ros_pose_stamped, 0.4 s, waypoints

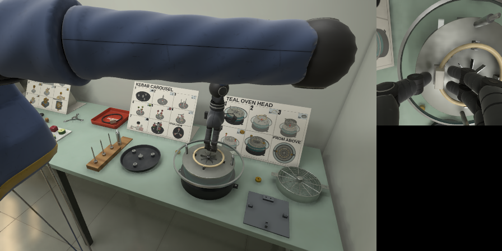R 600 -522 153, -4 1 -100, -100 -1 4, 27, tips 0 -25 176, 15 24 178, -15 24 178. Base. Camera -155 -699 725, 79 31 -53, 37 -93 0
pose: {position: {x: 0.5997, y: -0.5216, z: 0.1531}, orientation: {x: 0.710, y: -0.704, z: -0.016, w: 0.012}}
gripper: {position: 0.0266}
thumb: {thumb_x: 0.0000, thumb_y: -0.0253, thumb_z: 0.1762}
index: {index_x: 0.0152, index_y: 0.0237, index_z: 0.1781}
middle: {middle_x: -0.0152, middle_y: 0.0239, middle_z: 0.1780}
base: {forward: 0.0000, left: 0.0000, turn_left: 0.000}

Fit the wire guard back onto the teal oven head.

pose: {position: {x: 0.5999, y: -0.5227, z: 0.1686}, orientation: {x: 0.710, y: -0.704, z: -0.016, w: 0.012}}
gripper: {position: 0.0282}
thumb: {thumb_x: 0.0000, thumb_y: -0.0262, thumb_z: 0.1761}
index: {index_x: 0.0152, index_y: 0.0243, index_z: 0.1780}
middle: {middle_x: -0.0152, middle_y: 0.0240, middle_z: 0.1780}
base: {forward: -0.0001, left: 0.0000, turn_left: 0.000}
